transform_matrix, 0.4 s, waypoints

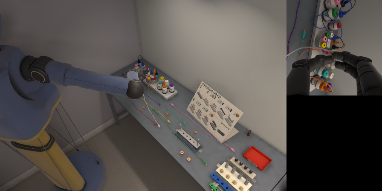R 729 -677 207, 76 -30 -58, 51 -29 81, 0, tips 0 -13 161, 15 2 158, -15 12 160. Base. Camera -709 -1126 1402, 67 24 -70, 23 -97 -10
matrix: 0.407 0.512 0.757 0.729 0.911 -0.286 -0.296 -0.677 0.065 0.810 -0.583 0.207; gripper: 0.000; thumb: 0.000 -0.013 0.161; index: 0.015 0.002 0.158; middle: -0.015 0.012 0.160
base: 0.000 0.000 0.000

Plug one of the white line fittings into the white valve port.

matrix: 0.517 0.206 0.831 0.778 0.748 -0.580 -0.321 -0.665 0.416 0.788 -0.454 0.217; thumb: 0.000 0.011 0.142; index: 0.015 -0.010 0.149; middle: -0.015 -0.009 0.149
base: 0.000 0.000 -0.001
